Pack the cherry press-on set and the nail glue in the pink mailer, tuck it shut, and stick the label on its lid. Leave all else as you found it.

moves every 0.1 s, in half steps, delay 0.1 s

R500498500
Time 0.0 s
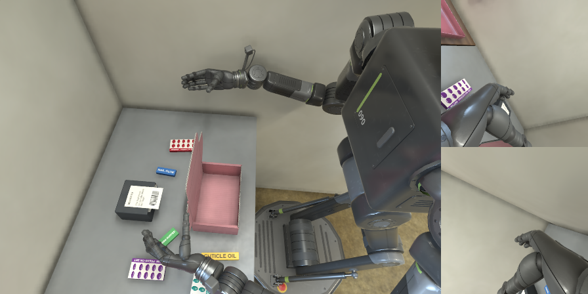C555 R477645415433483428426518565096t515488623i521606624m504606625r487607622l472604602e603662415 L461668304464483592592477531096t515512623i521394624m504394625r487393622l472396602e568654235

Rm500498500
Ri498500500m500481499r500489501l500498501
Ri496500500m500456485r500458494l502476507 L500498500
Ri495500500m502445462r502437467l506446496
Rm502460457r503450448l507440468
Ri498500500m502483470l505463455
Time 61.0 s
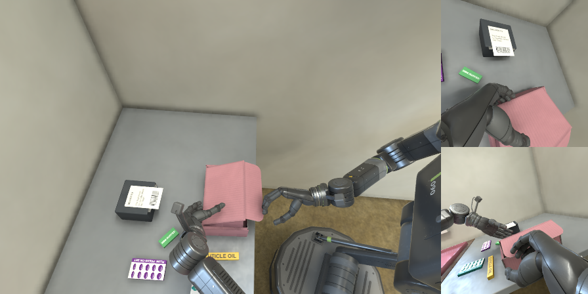C555 R536692319433548444428474564028t515524624i521569625m504566624r487568621l473572609e652687371 L488689326561542567573437473085t515503625i521404626m504403625r488400621l473404607e534658232

R462500502499500512500 Lr499506501
R462482502500500509500m500508503r500502500 Lm500501501r499507501l499500500
R461474503 Lr499508501l500501500
R461478503m500508502
R474486502m500507502r500499500 Lr499508501
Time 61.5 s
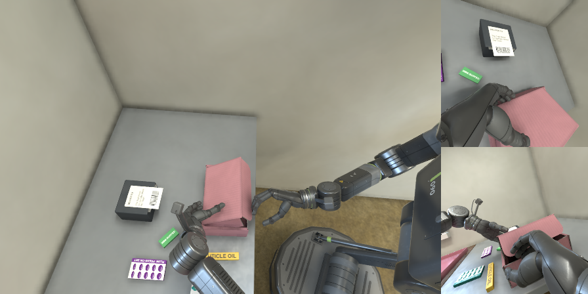C555 R527693319429543444430468564030t515524624i521569625m504568625r487571621l473572609e648688366 L488689326561542567573437473085t515503624i521404626m504404626r488401621l472404606e534658231

hold
R498496501
Rm500504501
hold
Rm500503501
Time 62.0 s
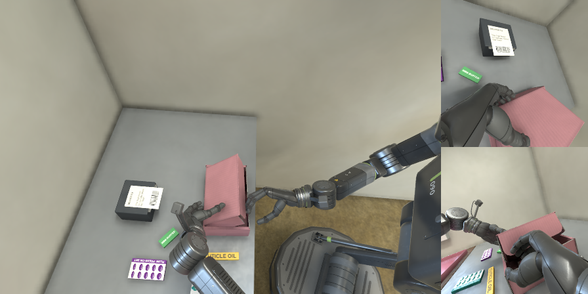C555 R524691319429543444430468564031t515524624i521569625m504571626r487570621l473572609e644688366 L488690326561542567573437473084t515503624i521404626m504404626r487403621l473406607e534658232

L508500503500500504500r500506501
R498498501m500502500 L513500502498500514500
R498500501 L517502502499500523500r501505501e509504470
R496500502 L519504501500500530500e514504466
R498500501 L521506500502500530500
R498498501 L521508500502500530500r500503500
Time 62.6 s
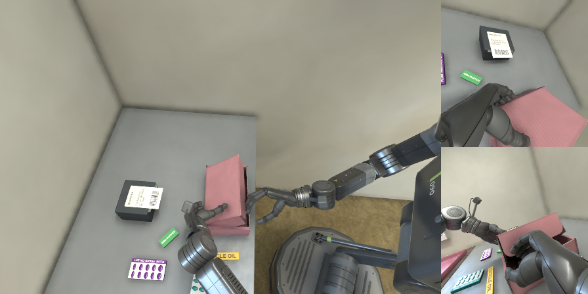C555 R524692319429543444430468564030t515524624i521569625m504570625r487570621l473572609e644688366 L490690326555550567580447474085t516504625i521404626m504404626r487405622l473406607e535658227

R500500500m500503501 L519508501501500529500t498499500r500502500
R503498501m500503501 L520508503501500527500t497499500
R507496501 L518510504500500525500t496499500r500501500
R512496501 L518512504501500527500
R516494501e512500510 L517514502500500530500t495500500r500501500
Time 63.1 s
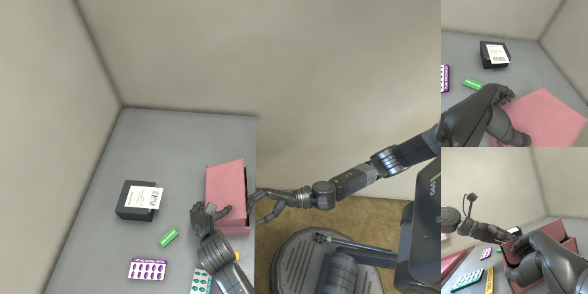C555 R524692319429543444430468564029t515524624i521569625m504568625r487570621l473572609e645688365 L492692326543560568590466473084t518503625i521404626m504404626r487405622l473406607e539660222

R522494500m501506501e516500510 L517516502500500530500r501500500
R531494499e525498509 L514518502501500531500t494500499
R545494499e539498506 L512518501501500531500t494500499
R555492501m500498500e548496506 L509518500502500533500t498497500i500501500r499500500
R558488499m499496499e553496506 L507518501501500531500t499492501i500504500m500502499
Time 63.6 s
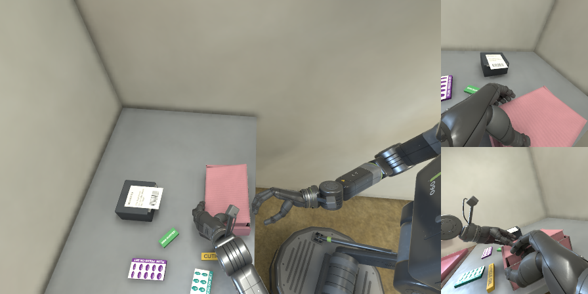C555 R531692319429543444430468564032t515524624i521569625m505573626r487570621l473572609e651688367 L494695326527568568596489473085t516503624i521404626m504404626r488405622l473406607e544664218

R554488499e548494506 L505516502500500525500t500493501l499502501
R543488500 L504514503t499495501
R530490500 L501510502m499502500l500502501
R519492501 Lt498499500
R512496501 L498498501t498499500
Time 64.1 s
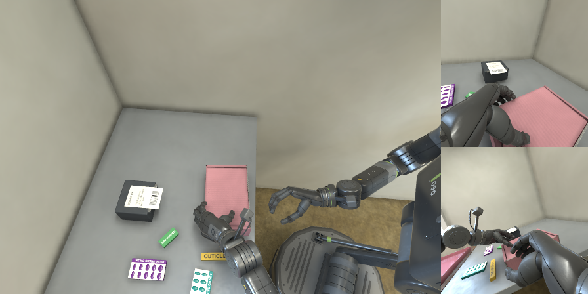C555 R542689318429543444430468564030t515524624i521569625m504569625r487570621l473572609e661687368 L495698326516571568596504473079t517500625i521407626m505405625r487404622l472408608e548667217

R505498502 L496482502t498500500i500499500
L496458502
L496438502501500502500t500503500i500496500m500498501r500499500l499494497
L500442500t500503499i500497500m500497500
L501466502
